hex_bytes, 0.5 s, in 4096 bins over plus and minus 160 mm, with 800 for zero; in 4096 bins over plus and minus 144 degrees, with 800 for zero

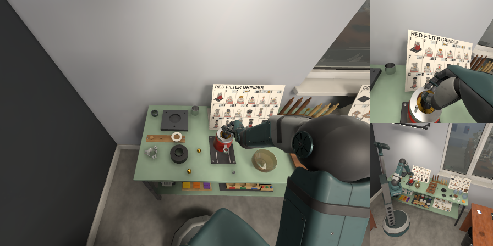R 224 693 445, -36 90 26, 58 0 81, 14, tips 23 38 122, 24 67 125, 6 67 125. Base. Head 49 54. Camera 861, 0 81 58, 100 0 0

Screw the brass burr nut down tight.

7F880A7F9800800800A9D80180A7FD8008008007F780B7FC800800800800800
